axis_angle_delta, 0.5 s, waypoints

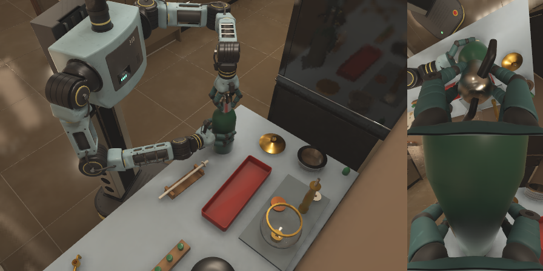R 450 83 114, 45 86 -24, 89 -46 0, 84, tips 19 -49 131, 19 51 131, -19 51 131, -19 -50 132. L 450 84 258, 0 0 -100, 72 69 0, 25, tips 20 21 129, 19 -21 130, -19 -23 130, -19 23 130. Base. Camera 677 -713 1041, -24 60 -76, 93 36 0

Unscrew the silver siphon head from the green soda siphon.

right position: 0.0 -0.1 0.0; rotation: 0.88 -0.21 -0.43 0.2; gripper: 6.9; thumb: 0.0 3.4 -0.4; index: 0.0 -5.5 -1.1; middle: 0.0 -5.5 -1.2; ring: 0.0 5.2 -1.1
left position: 0.0 0.0 0.2; rotation: 0.99 -0.11 0.11 0.2; gripper: 3.3; thumb: 0.0 0.5 0.1; index: 0.0 -0.5 0.0; middle: 0.0 -0.5 0.0; ring: 0.0 0.5 0.0
